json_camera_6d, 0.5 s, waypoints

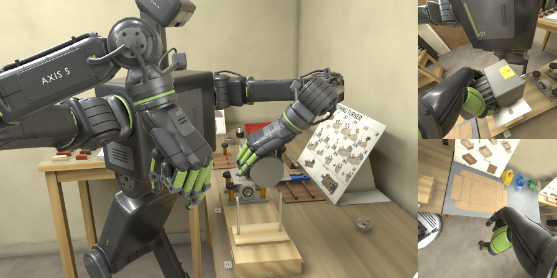R -52 82 551, -27 87 41, 87 40 -28, 26, tips 15 18 124, 15 75 126, 7 44 74, -10 40 66, -22 39 60. L 128 67 883, 3 82 58, 100 -4 2, 62, tips 17 -9 125, 19 -88 125, 3 -84 125, -13 -82 122, -28 -105 102. Base. Camera 1407, -5 -95 -29
{"right": {"position": [-0.052, 0.082, 0.551], "rotation": [0.407, -0.286, 0.867, 0.873, 0.401, -0.278], "gripper": 0.026, "thumb": [0.015, 0.018, 0.124], "index": [0.015, 0.075, 0.126], "middle": [0.007, 0.044, 0.074], "ring": [-0.010, 0.040, 0.066], "little": [-0.022, 0.039, 0.060]}, "left": {"position": [0.128, 0.067, 0.883], "rotation": [-0.040, -0.577, 0.816, 0.999, -0.045, 0.017], "gripper": 0.062, "thumb": [0.017, -0.009, 0.125], "index": [0.019, -0.088, 0.125], "middle": [0.003, -0.084, 0.125], "ring": [-0.013, -0.082, 0.122], "little": [-0.028, -0.105, 0.102]}, "base": [0.000, 0.000, 0.000]}

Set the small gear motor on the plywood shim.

{"right": {"position": [-0.052, 0.082, 0.551], "rotation": [0.407, -0.285, 0.868, 0.873, 0.401, -0.278], "gripper": 0.026, "thumb": [0.015, 0.019, 0.124], "index": [0.015, 0.075, 0.126], "middle": [0.007, 0.044, 0.073], "ring": [-0.010, 0.040, 0.065], "little": [-0.021, 0.039, 0.060]}, "left": {"position": [0.130, 0.106, 0.893], "rotation": [-0.027, -0.580, 0.814, 0.999, -0.040, 0.005], "gripper": 0.047, "thumb": [0.019, -0.054, 0.112], "index": [0.020, -0.064, 0.123], "middle": [0.004, -0.073, 0.123], "ring": [-0.013, -0.078, 0.121], "little": [-0.028, -0.102, 0.104]}, "base": [0.000, 0.000, 0.000]}
